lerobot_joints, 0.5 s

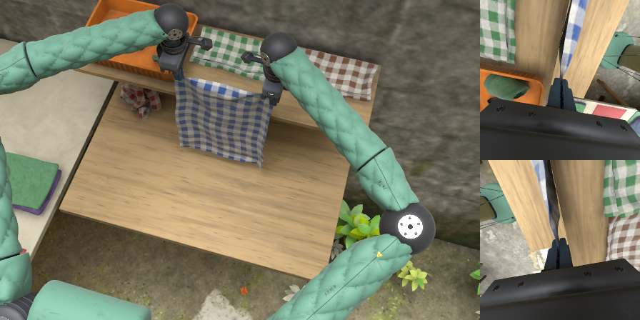R joints 114 38 -95 92 108 -99 -37, 814 -177 454, 0 0 -100, 100 1 0, 2. L joints 119 31 -102 89 115 -94 -33, 813 94 465, -1 0 -100, -100 -1 1, 2. Torso joints 652. Base. Camera -19 -317 1705, 45 12 -89, 28 -96 1
{"right_j1.pos": 114.1, "right_j2.pos": 38.5, "right_j3.pos": -95.5, "right_j4.pos": 91.6, "right_j5.pos": 108.4, "right_j6.pos": -98.8, "right_j7.pos": -36.8, "right_grip.pos": 2, "left_j1.pos": 119.2, "left_j2.pos": 31.0, "left_j3.pos": -101.8, "left_j4.pos": 89.0, "left_j5.pos": 114.7, "left_j6.pos": -94.0, "left_j7.pos": -33.2, "left_grip.pos": 2, "t1.pos": 651.5, "forward.pos": 0.0, "left.pos": 0.0, "turn_left.pos": 0.0}

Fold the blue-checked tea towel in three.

{"right_j1.pos": 115.7, "right_j2.pos": 42.1, "right_j3.pos": -94.9, "right_j4.pos": 100.1, "right_j5.pos": 110.1, "right_j6.pos": -98.6, "right_j7.pos": -31.8, "right_grip.pos": 5, "left_j1.pos": 121.4, "left_j2.pos": 34.3, "left_j3.pos": -101.7, "left_j4.pos": 97.9, "left_j5.pos": 116.1, "left_j6.pos": -92.8, "left_j7.pos": -27.9, "left_grip.pos": 1, "t1.pos": 652.7, "forward.pos": 0.0, "left.pos": 0.0, "turn_left.pos": 0.0}
